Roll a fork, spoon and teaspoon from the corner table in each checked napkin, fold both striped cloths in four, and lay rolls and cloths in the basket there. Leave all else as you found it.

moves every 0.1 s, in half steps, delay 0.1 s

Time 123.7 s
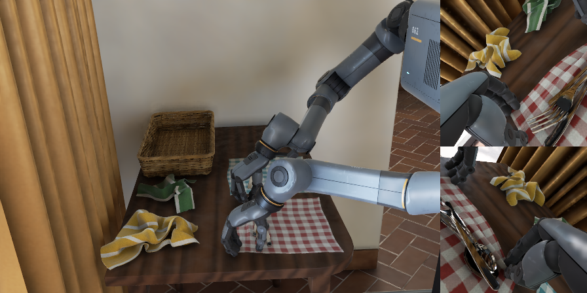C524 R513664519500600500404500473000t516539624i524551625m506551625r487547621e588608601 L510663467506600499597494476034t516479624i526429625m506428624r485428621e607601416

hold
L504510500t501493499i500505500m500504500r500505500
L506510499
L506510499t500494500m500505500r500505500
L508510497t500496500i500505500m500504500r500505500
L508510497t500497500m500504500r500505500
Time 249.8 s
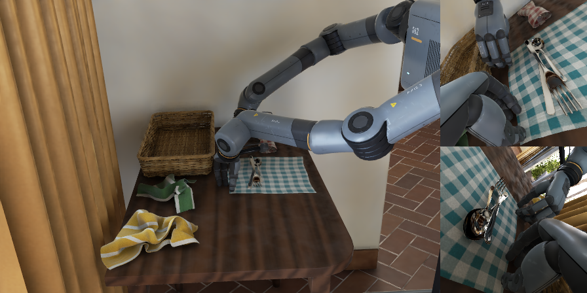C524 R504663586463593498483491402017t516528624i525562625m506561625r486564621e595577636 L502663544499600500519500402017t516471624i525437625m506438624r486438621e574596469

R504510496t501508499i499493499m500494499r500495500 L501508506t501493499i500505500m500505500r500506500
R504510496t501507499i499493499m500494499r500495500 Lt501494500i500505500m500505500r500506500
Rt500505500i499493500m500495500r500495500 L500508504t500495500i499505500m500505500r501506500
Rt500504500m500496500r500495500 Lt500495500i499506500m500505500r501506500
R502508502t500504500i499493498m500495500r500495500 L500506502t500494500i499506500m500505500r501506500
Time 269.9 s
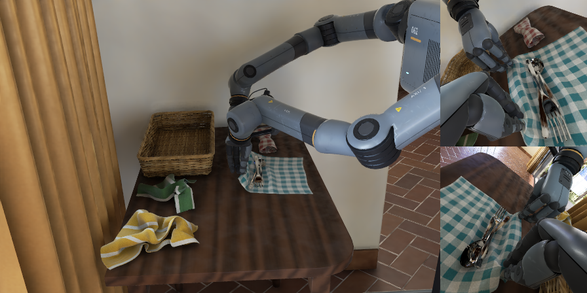C524 R514652584500600500484500401000t516538624i524549624m506550625r487548621e591569635 L511652547500600500516500401000t515460624i524448625m506453624r487453621e575597461

R512492503 L514490496e500498484
R510492503e507484507 L514492496
R510492503 L514492498
R510492503 L516494498
R512492503 L516494496
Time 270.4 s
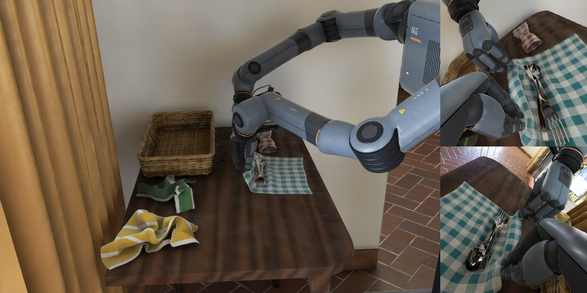C524 R517650584500600500484500401000t516538624i524549624m506551625r487548621e593565637 L515649547500600500516500401000t515460624i524448625m506453624r487453621e576597457

R512492503 L514494498
R510494503 L514496498
R509494505 L514496496
R506496503 L508498497
hold
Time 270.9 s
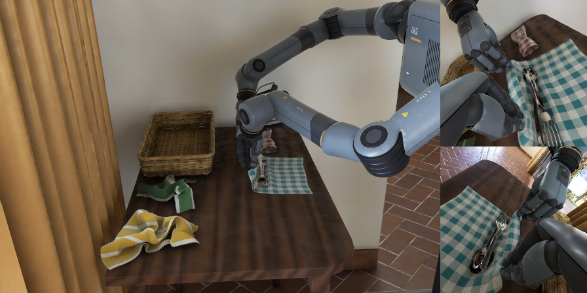C524 R520648585500600500484500401000t516538624i524549624m506551625r487548621e596563639 L519647547500600500516500401000t515460624i524448625m506453625r487453621e577599455

hold
hold
R512502503501500508500 L514504496499502508500
R527502503502500516500 L530506497500502516500
R535502504500500518500 L538506496500500520500
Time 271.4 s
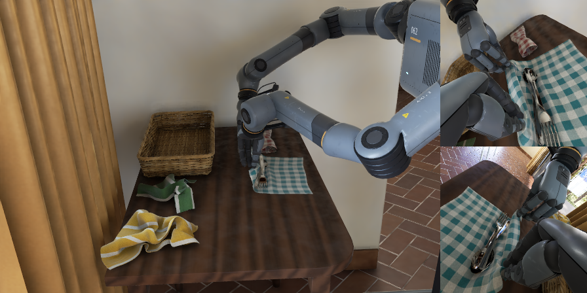C524 R521648584498600500485499401000t516538624i524549624m506551625r487548621e597563640 L520648547497600499516500401000t515460624i524448625m506453625r487453621e578599453

R532504502500502520500 L538508496500500520500
R530510502500502520500 L534516496500500518500
R529516503500500518500 L530522497498500518500
R525520503500500518500 L526522499498500518500
R523520503500500518500 L524524497500500516500
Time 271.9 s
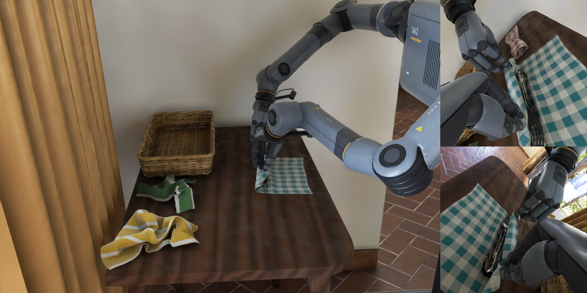C524 R529650584480598500485496401000t515538624i524549624m506551625r487548621e607558645 L529650546479598500516503401000t515459624i524448625m506453625r487453621e586606446

R521520504500500518500 L522526495500502516500
R518522502502500516500 L520524496498502514500
R514522502502500514500 L516526498497500512500
R509520505499500512500 L512524499499500512500
R507514505 L508516497
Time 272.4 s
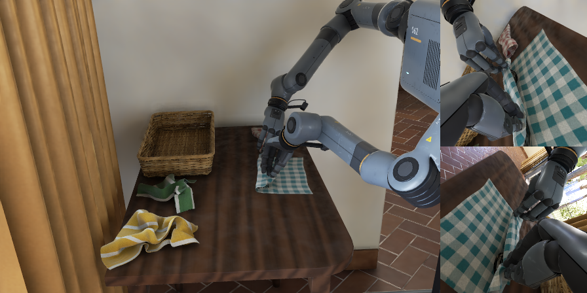C524 R534655584466594500486494401000t515538624i524549624m506551625r487548621e612557646 L534656546466594499515505401000t516459624i524448626m506453625r487453621e593611444

R502504504500502504500
hold
hold
hold
R502500504 L502502498
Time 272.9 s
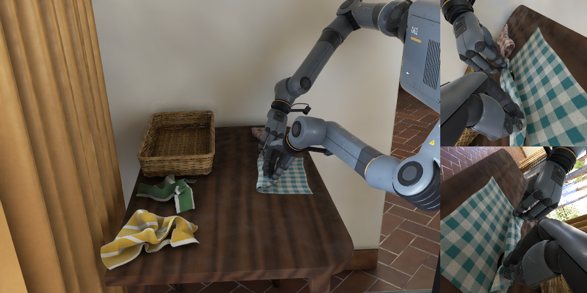C524 R535657584462593499485493401000t515539624i524549624m506551626r487548621e613558646 L535658546463593500515505401000t516459624i524448626m506453625r487453621e595613444

R504500504 L506500497
R507500505 L510500497
R509500505 L510502497
R508500503 L510502497
R506500503 L508500497
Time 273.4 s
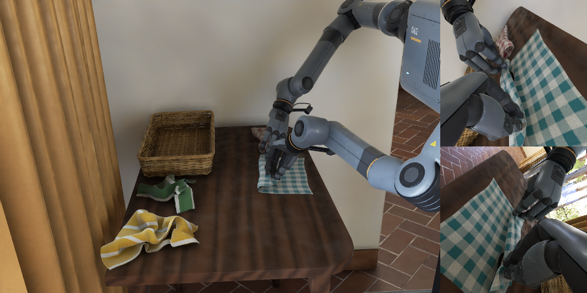C524 R537656584462593499485493401000t515539624i524549624m506551626r487548621e614557647 L537658546463593499515505401000t516459624i524448626m506453625r487453621e597613444

hold
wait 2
R500502504t503519492i499491496m500494496r500502500 L502502498t503482493i499513495m500503498r500498500
Rt502506497i500503500m500504499r499510501 Lt502496497i500501499m500494499r499493500
R502500504t501490499i501515501m500514500r499515500 L502502498t501512500i501487500m500486500r498483501
R502500504t502483500i501515499m500518500r498518501 Lt502517500i502483499m500480500r498480500
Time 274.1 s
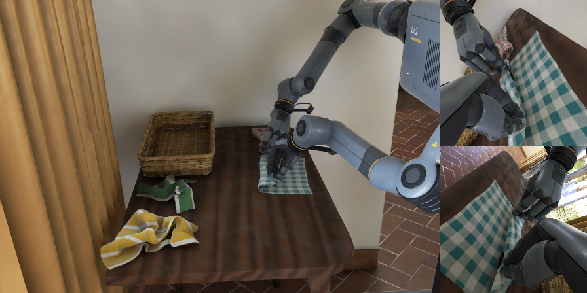C524 R537656584462593499485493401000t515540623i524552625m506555625r487554622e614556647 L538658546463593499515505401000t516459623i524446626m506449624r487448621e597614443

R502500502t501482501i502517500m500514500r499510499 L502500500t501519501i502484499m500485501
R502500500t500491501i501510500r499508499 Lt500510500m500490500r499492499
R502500500 L502500500t500503500i500497500
R502500500 L504500500
R502500500
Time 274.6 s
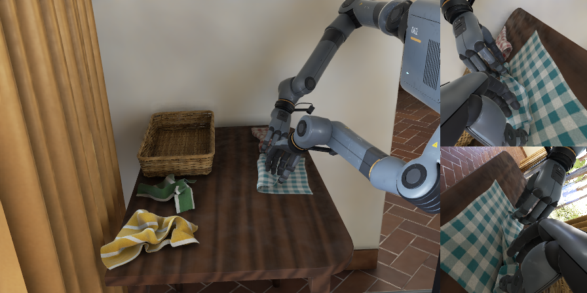C524 R538657585462593500485493401032t517522624i526571625m506571625r485570621e615556647 L538658546463593499515505401031t517477624i526429625m506430624r485430621e597614443

R504500500
hold
hold
hold
R516490498503496490500 L518488496499506490500
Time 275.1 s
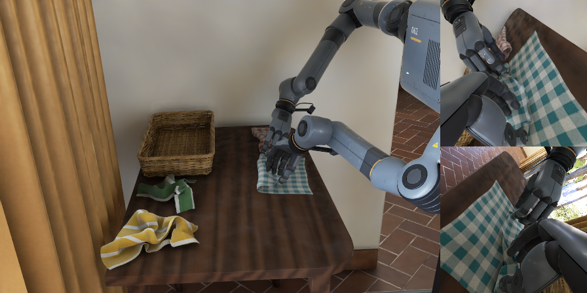C524 R539657585462593500485493401032t517523624i526571625m506571625r485571621e615556647 L538658546463593499515505401031t517477624i526429625m506429624r485429621e597614443

R534484498504492479500 L537480492495512478500
R544486497503490475500 L543484487495516474500
R548496496501490474500 L545494485497518474500
R552504494501490474500 L545502485499518474500
R556512495501492474500 L545508485499518474500
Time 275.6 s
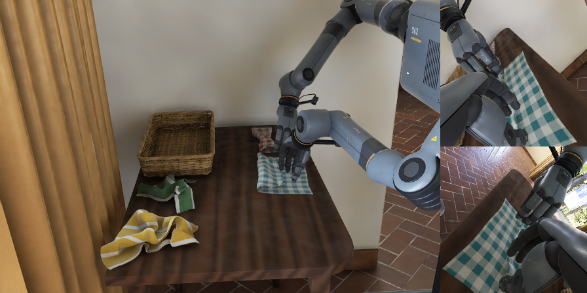C524 R549655584481598499492498400032t517523624i526571625m506571625r485571621e616553647 L549655543481598500502501400031t517477624i526429625m506429624r485429621e593609439

R560518495501492474500 L544514483499518474500
R558522495499492476500 L542518483499518476500
R536516498500494484500 L525512489498512484500
R512506499 L508504497
hold
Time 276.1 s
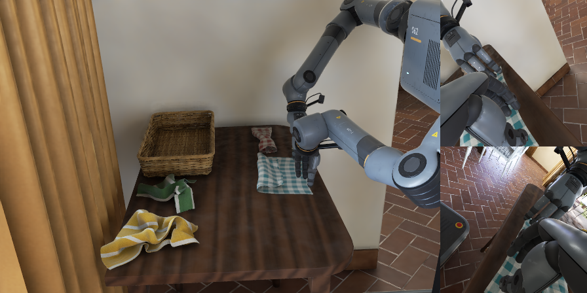C524 R563659583500600499498499400032t517523624i526571625m506571625r485571621e616554647 L559658540500600501488501401031t517477624i526429625m506429624r485429621e591605435

hold
R500504500e496498498 L500506500
R502512502e494502499 L498512500
R500514502e494506499 L498514500
R500514502 L498514502
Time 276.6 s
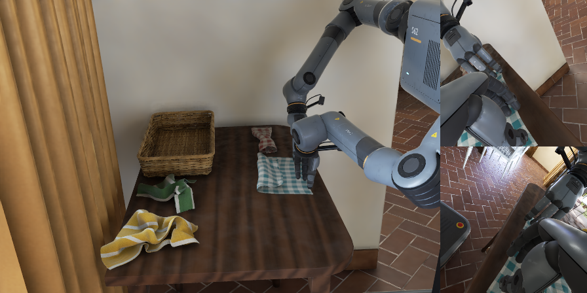C524 R563660583500600499498499400032t517523624i526571625m506571625r485571621e615554647 L559660540500600501488501401031t517477624i526429625m506429624r485429621e591606436

R500514502 L498514502
R502514500 L500514500
R502512500 L500512500
R502512502 L498512500
R502512502
